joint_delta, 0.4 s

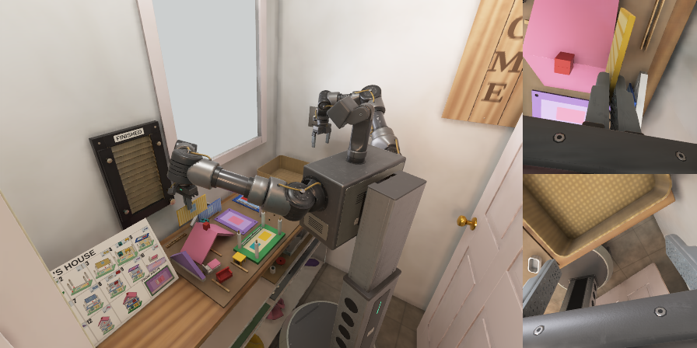R joints 132 34 -135 85 -75 35 131, 564 -386 342, 0 0 -100, 0 -100 0, 110. L joints 117 49 -126 82 -77 19 49, 551 480 234, 1 1 -100, 94 33 1, 4. Torso joints 761. Base. Camera -434 737 924, 73 -49 -48, -57 -82 -1

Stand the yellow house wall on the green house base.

R500501500500500499500500 L527501521735528467732496 B500500500
